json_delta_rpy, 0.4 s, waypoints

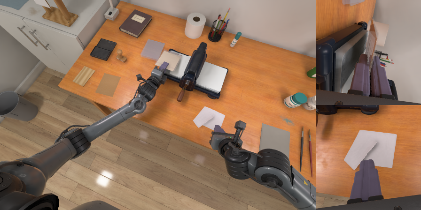R 431 -159 124, 62 17 -77, 26 -97 0, 0. L 680 170 76, 98 -8 -21, 21 -1 98, 6. Base. Head 22 69. Camera 212 21 754, 33 14 -93, 38 -93 0

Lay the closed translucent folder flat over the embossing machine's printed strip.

{"right": {"position": {"x": -0.1, "y": 0.0, "z": 0.0}, "grip": 0.01}, "left": {"position": {"x": 0.0, "y": -0.1, "z": -0.2}, "rotation": {"roll": 0.1, "pitch": 0.2, "yaw": 0.0}, "grip": 0.28}, "base": {"forward": 0.0, "left": 0.2, "turn_left": 0.0}}
